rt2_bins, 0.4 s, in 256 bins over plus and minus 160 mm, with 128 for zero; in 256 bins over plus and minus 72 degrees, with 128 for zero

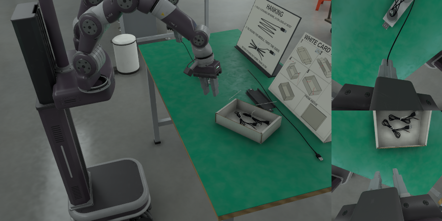R 485 -389 189, 16 -7 -98, 62 -76 16, 30. L 531 202 165, 13 1 -99, -87 -47 -12, 2. Base. Camera 100 -1382 838, 17 81 -56, 97 -25 -7

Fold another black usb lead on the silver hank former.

0 128 128 128 128 128 128 174 227 121 132 151 112 67 255 128 128 128
